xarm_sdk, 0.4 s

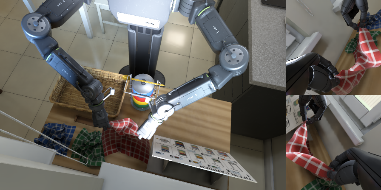R 567 -44 202, 0 0 -100, 87 50 0, 0, tips 16 40 102, 20 50 106, 5 43 104, -8 36 47, -18 35 43. L 568 131 203, 0 -1 -100, -87 50 0, 0, tips 13 -36 103, 20 -47 105, 5 -46 105, -8 -36 47, -18 -35 43. Base. Camera 784 140 1069, -42 -5 -91, -22 98 4
right.set_servo_cartesian([567.4, -44.1, 202.4, -179.9, 0.1, 119.9])
right.set_gripper_position(0)
right.move_thumb(16.0, 39.6, 102.5)
right.move_index(20.2, 49.8, 106.1)
right.move_middle(5.1, 43.3, 103.8)
right.move_ring(-8.4, 35.7, 46.8)
right.move_little(-18.2, 34.7, 42.7)
left.set_servo_cartesian([567.8, 131.3, 202.8, -179.7, -0.2, -119.8])
left.set_gripper_position(0)
left.move_thumb(13.4, -36.0, 102.9)
left.move_index(19.5, -47.0, 104.9)
left.move_middle(4.7, -45.5, 104.6)
left.move_ring(-8.5, -36.1, 47.3)
left.move_little(-18.1, -34.8, 43.2)
base.move(0.0, 0.0, 0.0)

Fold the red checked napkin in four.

right.set_servo_cartesian([567.1, -44.0, 252.8, -179.9, 0.1, 119.9])
right.move_thumb(14.0, 44.6, 100.5)
right.move_index(18.4, 41.3, 103.0)
right.move_middle(5.1, 41.4, 102.8)
right.move_ring(-8.9, 35.1, 47.3)
right.move_little(-17.8, 34.7, 42.6)
left.set_servo_cartesian([568.5, 131.1, 251.9, -179.8, -0.2, -119.8])
left.move_thumb(13.6, -43.2, 100.3)
left.move_index(18.7, -42.4, 103.3)
left.move_middle(4.5, -41.2, 102.6)
left.move_ring(-8.8, -36.0, 46.9)
left.move_little(-17.7, -34.8, 43.3)
